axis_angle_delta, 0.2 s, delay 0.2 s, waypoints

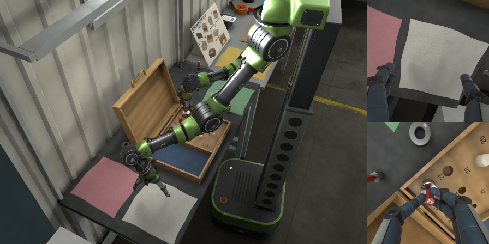R 450 28 89, -1 1 -100, -71 71 2, 5, tips 0 -11 145, 12 12 146, -12 10 146. L 442 594 105, 0 0 -100, -100 0 0, 126, tips 0 75 145, 12 -74 147, -12 -74 147. Base. Camera 84 1294 1357, 20 -66 -73, -96 -29 0

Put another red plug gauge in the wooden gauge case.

right position: 0.1 -0.1 -0.3; rotation: 0.80 0.60 0.05 0.3; gripper: 0.0; thumb: 0.0 1.4 -0.6; index: 0.0 -1.3 -0.6; middle: 0.0 -1.0 -0.4
left position: 0.0 0.0 0.0; rotation: 0.75 -0.63 -0.17 0.1
base: -0.1 0.0 0.0
